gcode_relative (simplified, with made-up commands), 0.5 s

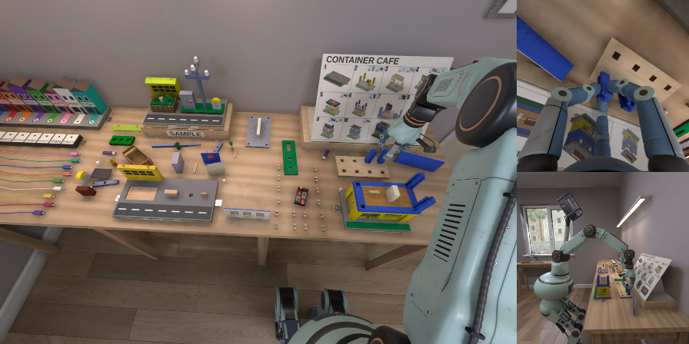R 539 -219 833, 0 1 -100, 1 100 1, 13, tips 0 -12 145, 14 6 146, -14 7 146. Base. Camera 45 213 1448, 54 2 -84, 4 -100 0

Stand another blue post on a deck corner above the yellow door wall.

G91 G1 X-0.9 Y1.0 Z62.3 A0.0 B0.0 C0.0 S0.4
